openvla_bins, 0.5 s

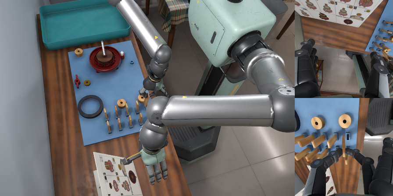R 5 -14 1192, -19 52 83, 93 -17 32, 3, tips 0 -11 144, 23 92 138, 0 10 146, -23 92 138. L 8 213 843, -4 49 87, -40 -80 44, 126, tips 0 76 145, 23 -74 147, 0 -74 147, -23 -74 147. Base. Camera 1183, 4 -49 -87

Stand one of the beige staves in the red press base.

103 55 138 130 97 75 0 128 128 128 128 121 132 128 127 128 128 121 132 128 128 128 128 128 128 255 128 128 128 128 128 128 128 128 128 128 128 128 128 128 128
